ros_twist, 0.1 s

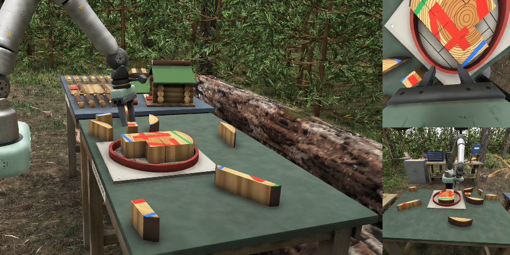R 473 96 108, 15 -11 -98, -61 -79 0, 55. Base. Camera 170 -1289 497, 35 89 -28, 93 -36 4

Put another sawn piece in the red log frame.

twist: {linear: {x: 0.048, y: 0.139, z: 0.001}, angular: {x: 0.14, y: 0.20, z: -1.19}}
gripper: {position: 0.055}
cmd_vel: {linear: {x: 0.000, y: 0.000}, angular: {z: 0.00}}
